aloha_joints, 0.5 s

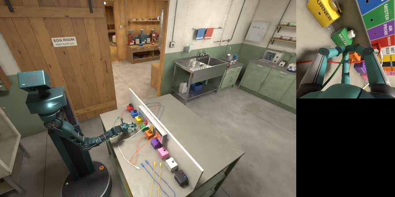R joints -79 18 99 43 -79 32, 95 586 944, 0 95 -32, 87 16 47, 7, tips 0 -10 151, 12 7 151, -10 6 152. Torso joints 644. Base. Camera 991 199 1943, -71 42 -56, 49 87 3
[-1.372, 0.309, 1.731, 0.753, -1.370, 0.566, 0.05, 0.000, -0.010, 0.151, 0.012, 0.007, 0.151, -0.010, 0.006, 0.152, 0.644, 0.000, 0.000, 0.000]

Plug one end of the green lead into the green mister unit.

[-1.382, 0.323, 1.504, 0.787, -1.203, 0.424, 0.11, 0.000, 0.011, 0.138, -0.015, -0.008, 0.131, 0.018, -0.010, 0.130, 0.644, 0.000, 0.000, 0.000]
